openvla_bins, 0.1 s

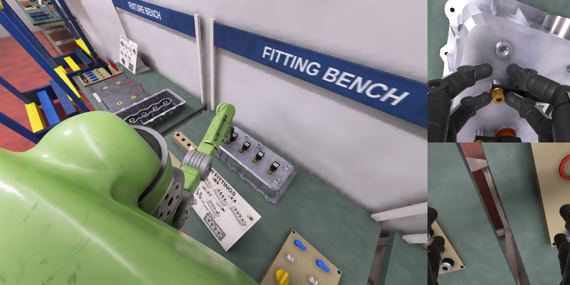R 461 614 339, 0 60 80, -45 -71 54, 126, tips 18 -74 147, 18 74 147, -18 74 147, -18 -74 147. L 81 -22 905, 10 51 85, 49 -77 41, 14, tips 18 15 146, 18 -15 146, -18 -16 146, -18 15 147. Base. Head 38 53. Camera 808, 0 -60 -80

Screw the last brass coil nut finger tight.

128 128 128 128 128 128 255 128 128 128 128 128 128 128 128 128 128 128 128 128 128 127 128 128 128 34 128 128 128 128 128 128 128 129 128 128 128 128 128 128 128 128 128
